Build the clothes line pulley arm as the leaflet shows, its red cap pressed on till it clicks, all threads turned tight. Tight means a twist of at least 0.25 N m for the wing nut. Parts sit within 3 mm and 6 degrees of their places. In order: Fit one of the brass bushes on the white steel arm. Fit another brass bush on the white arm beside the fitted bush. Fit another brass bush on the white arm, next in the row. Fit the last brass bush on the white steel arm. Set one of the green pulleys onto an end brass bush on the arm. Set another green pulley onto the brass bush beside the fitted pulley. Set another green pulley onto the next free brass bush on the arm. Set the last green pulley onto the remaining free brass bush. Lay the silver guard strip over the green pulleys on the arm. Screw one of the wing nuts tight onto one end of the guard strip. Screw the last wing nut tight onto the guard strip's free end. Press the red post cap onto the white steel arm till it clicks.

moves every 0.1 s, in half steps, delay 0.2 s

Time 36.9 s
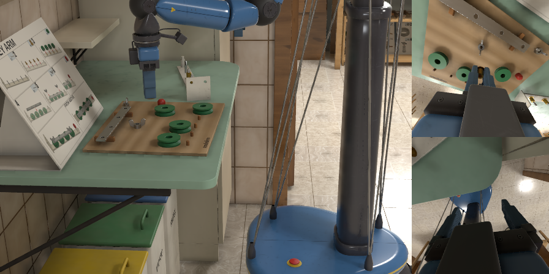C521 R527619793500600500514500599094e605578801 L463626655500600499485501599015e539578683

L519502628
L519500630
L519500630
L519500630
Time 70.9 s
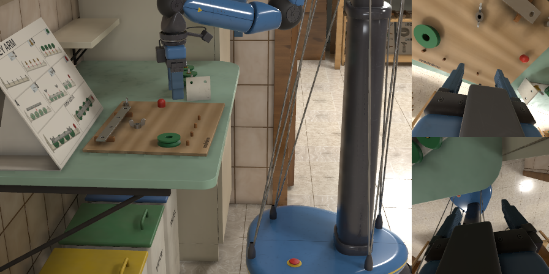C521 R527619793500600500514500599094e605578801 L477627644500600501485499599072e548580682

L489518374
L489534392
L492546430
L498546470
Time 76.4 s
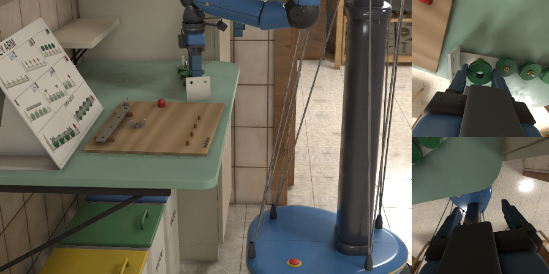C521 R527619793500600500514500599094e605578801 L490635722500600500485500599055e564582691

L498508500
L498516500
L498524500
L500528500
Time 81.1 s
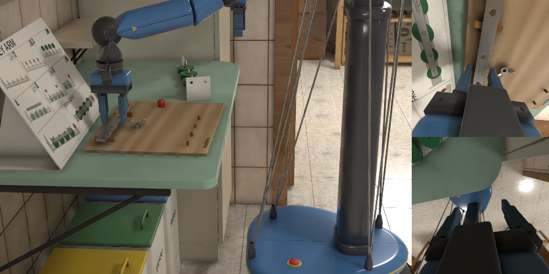C521 R527619793500600500514500599094e605578801 L439643645500600500599500484039e511562671

hold
hold
hold
hold
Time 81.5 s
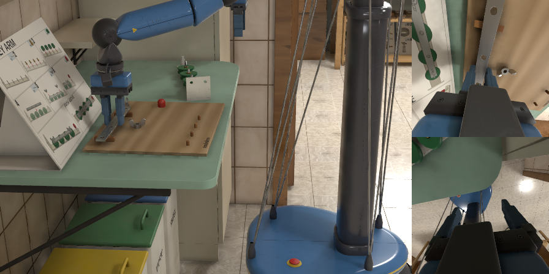C521 R527619793500600500514500599094e605578801 L439643645500600500599500484024e511562671

L500474500
L502448504
L512428528500498500500
L528424560500496500500
L543448592500494500500
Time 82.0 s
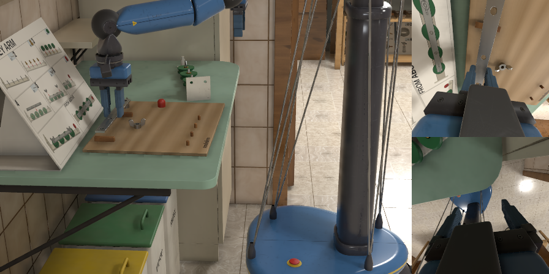C521 R527619793500600500514500599094e605578801 L440634648500600500599500485024e515565674

L553480614500492500500
L555498622500490500500
L555502624502490498500
L557502624502488498500
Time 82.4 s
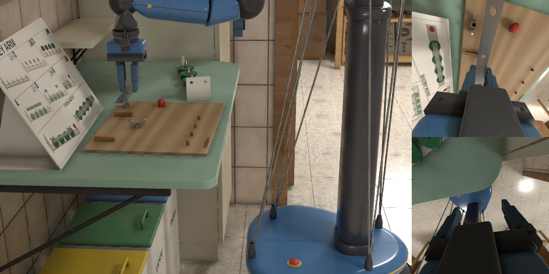C521 R527619793500600500514500599094e605578801 L452627674499600499600501492024e529575685

L557500622502488500500
L555500622502488500500
L555500624500486500500
L557500624500488500500
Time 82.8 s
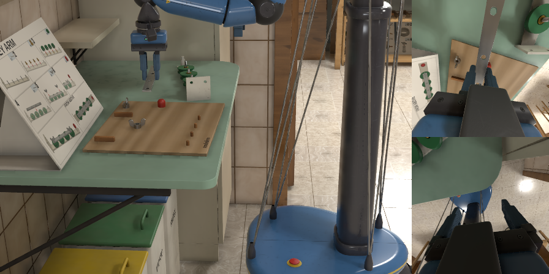C521 R527619793500600500514500599094e604578801 L464627701500600500600500501024e542579692

L557500624502488500500
L555500624502488498500
L555502622502490498500
L553510616502492500500
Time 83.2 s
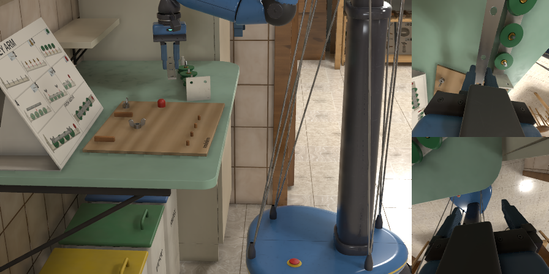C521 R527619793500600500514500599094e605578801 L475627725500600499600500509024e549581697

L547520606502492500500
L532532570
L516540534
L506528512
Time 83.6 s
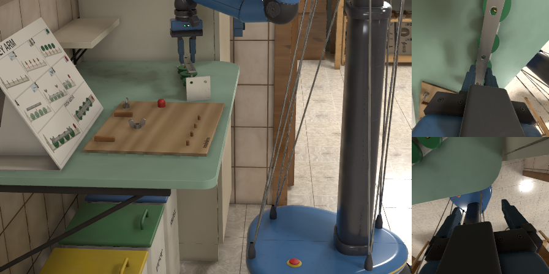C521 R527619793500600500514500599094e605578801 L485632746500600500599500515024e551581701

hold
hold
hold
hold
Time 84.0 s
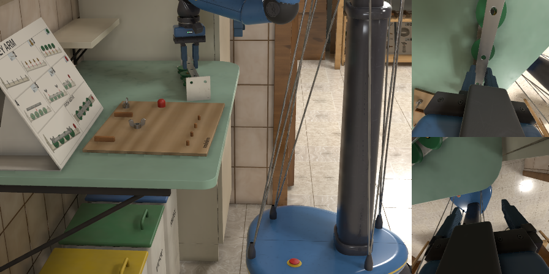C521 R527619793500600500514500599094e605578801 L486635748500600500599500515024e551581701

hold
L498500502
L498504502
L498508502
L500512502
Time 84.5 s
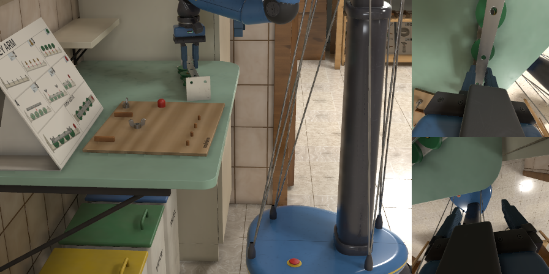C521 R527619793500600500514500599094e605578801 L486636748500600500599500515024e551581701

L502514500
L500516500
L500518500
L500516500
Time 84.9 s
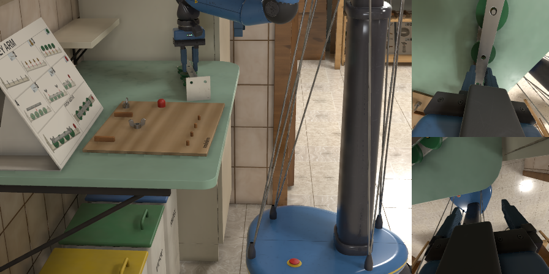C521 R527619793500600500514500599094e605578801 L486639748500600500599500515024e551581701

L500508500
hold
hold
hold
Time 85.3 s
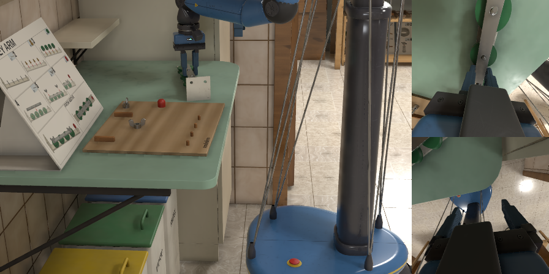C521 R527619793500600500514500599094e605578801 L486641748500600500599500515024e550580702

L500496500
L500488500
L500488500
L500494500500498500500
L500504502
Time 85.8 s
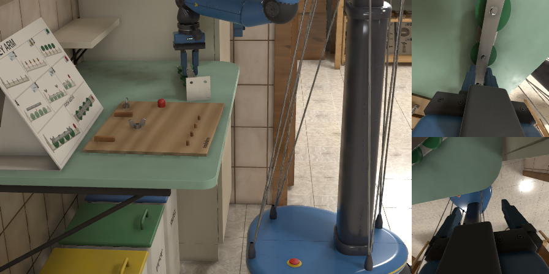C521 R527619793500600500514500599094e605578801 L486640748500600500599500515024e551581701

L500512502
L500510500
hold
L502504500
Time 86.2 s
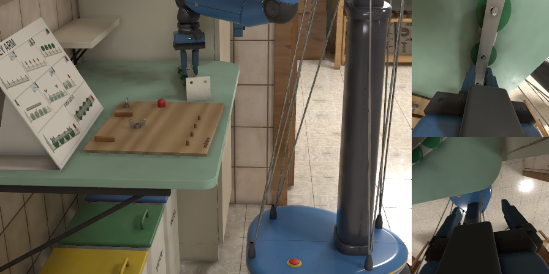C521 R527619793500600500514500599094e605578801 L486641748500600501599500516024e551581701

hold
L502502500
L500496500
L500488500
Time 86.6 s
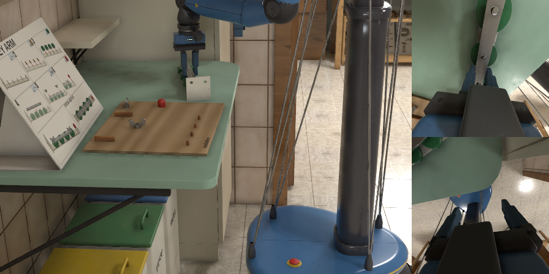C521 R527619793500600500514500599094e605578801 L486641748500600501599500516024e551581701

L500488502
L502494500500502500500
L502504500
L500512500
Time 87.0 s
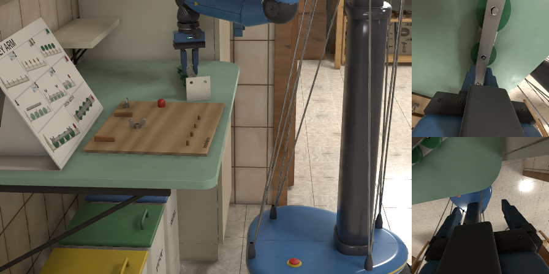C521 R527619793500600500514500599094e605578801 L486640748500600500599500515024e551581701

L500510500
hold
hold
hold
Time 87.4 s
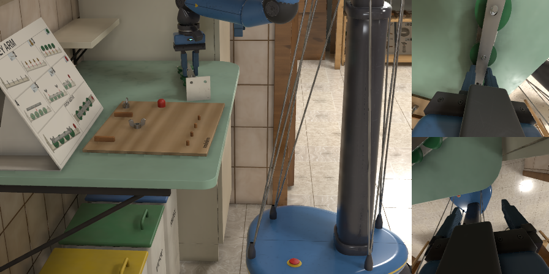C521 R527619793500600500514500599094e605578801 L486642748500600499599500515024e550580702

L500502500502500500510
hold
L500500500
hold
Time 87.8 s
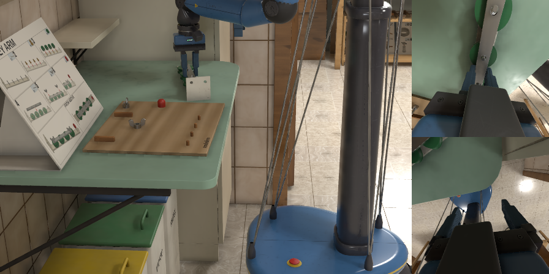C521 R527619793500600500514500599094e605578801 L486642748500600499599500515030e550580702

hold
hold
L500474500
L496448496500496500500
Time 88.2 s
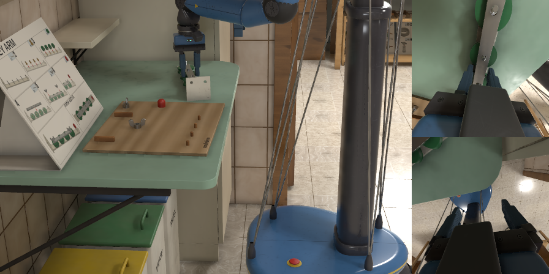C521 R527619793500600500514500599094e605578801 L486641748500600500599500515034e550580701

L480436472500474500500
L462434446500448500500
L450458432500426500500
L446486426500412500500
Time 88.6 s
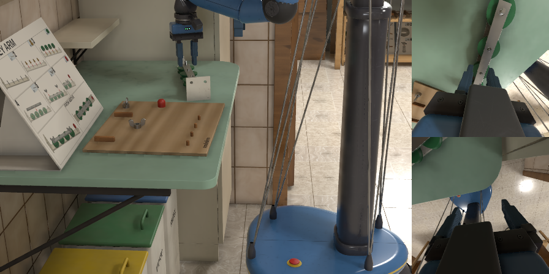C521 R527619793500600500514500599094e605578801 L481629742500600500594500535034e549580701

L446498426500404500500
L450500432498402500500
L454500438498404500500
L456500440500404500500
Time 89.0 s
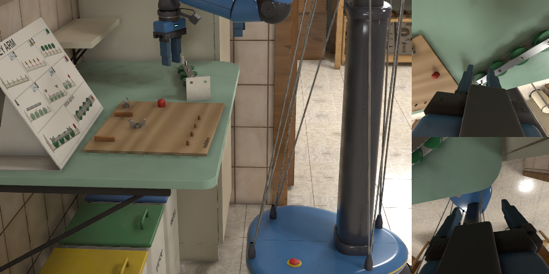C521 R527619793500600500514500599094e605578801 L470627726500600500548500588034e544579699

L458500440500404500500
L456498440498404500500
L456500438498404500500
L454500436500404502500
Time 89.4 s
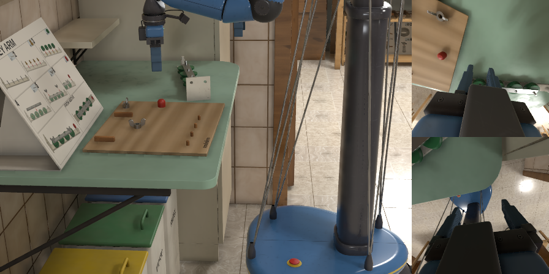C521 R527619793500600500514500599094e605578801 L458627711500600500467500594034e537578696

L452498434500402502500
L448502430500404500500
L446518428500408500500
L450534432498416500500
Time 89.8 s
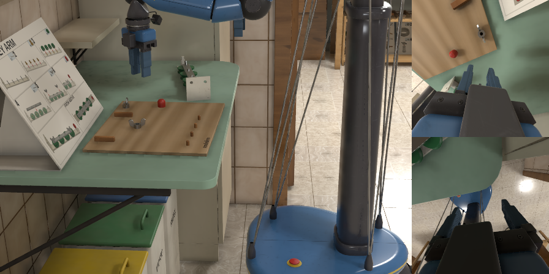C521 R527619793500600500514500599094e605578801 L449627698500600500416500554034e528574693

L468544454498446500500
L486544482500476502500
L498528496
hold
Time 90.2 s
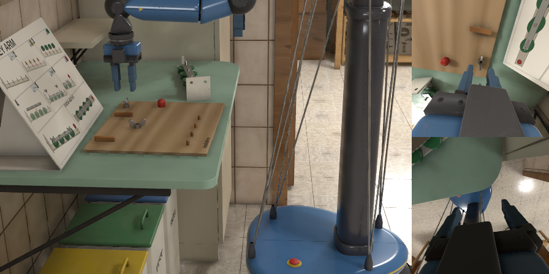C521 R527619793500600500514500599094e605578801 L441636687501600500401500514034e521571689

hold
hold
hold
hold
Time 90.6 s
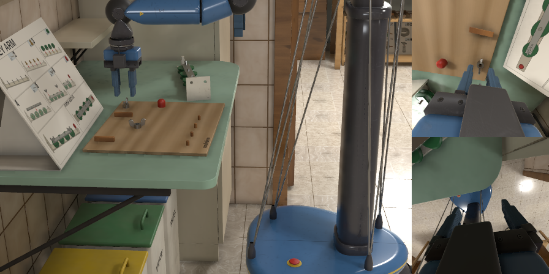C521 R527619793500600500514500599094e605578801 L442637687500600500401500514034e521571689

L500506500500478500500
L500512500500456500500
L500518498500450500500
L500520498500454500500
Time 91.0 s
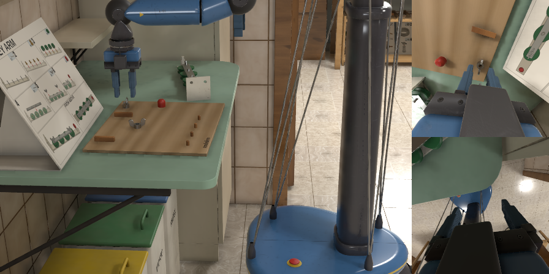C521 R527619793500600500514500599094e605578801 L442639687500600500400500497034e521571689

L500522498500470500500
L500522500
L500518500
L500512500500502500476
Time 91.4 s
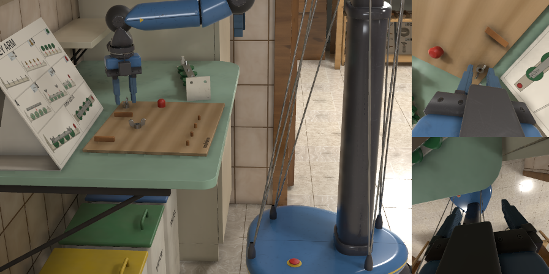C521 R527619793500600500514500599094e605578801 L441644687500600500403500474034e520570689

L500506500
hold
hold
L500498500
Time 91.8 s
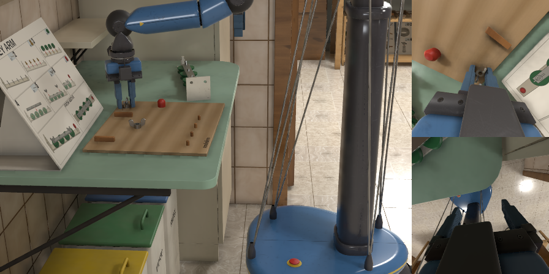C521 R527619793500600500514500599094e605578801 L441646687500600500403500475017e519570689

hold
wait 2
L500476500
L502450502
L514424510
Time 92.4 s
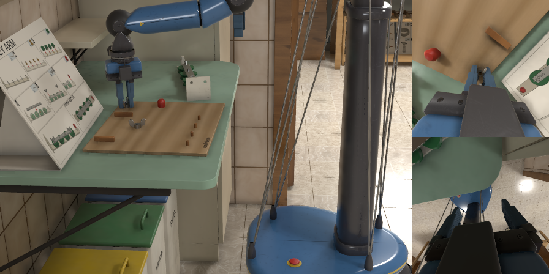C521 R527619793500600500514500599094e605578801 L441644687500600500403500475017e520570689

L532412522
L562438544500498500500
L590472564
L602492575500498498500
